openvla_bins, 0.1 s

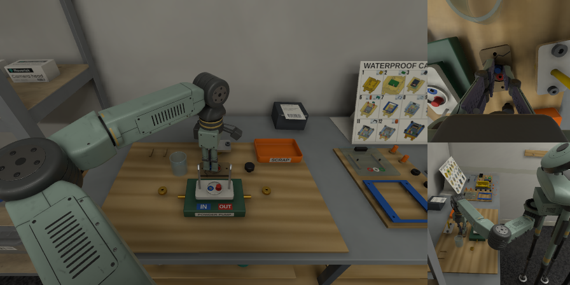R -7 65 641, 0 78 63, 21 -61 76, 15. Base. Head 0 39. Camera 1357, 0 -78 -63

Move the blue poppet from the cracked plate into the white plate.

128 128 128 128 128 128 13 128 128 128 128 128
